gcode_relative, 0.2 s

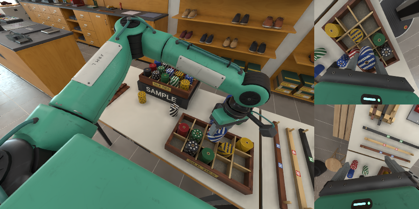R 703 -424 261, 0 1 -100, -92 -40 0, 110. L 434 -84 163, 0 0 -100, -65 76 1, 49. Base. Camera 127 31 563, 61 30 -74, 43 -90 0

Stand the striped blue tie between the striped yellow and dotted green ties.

T2 G91 G1 X-0.8 Y-5.6 Z-6.7 A0.4 B0.1 C-0.9 S39.7
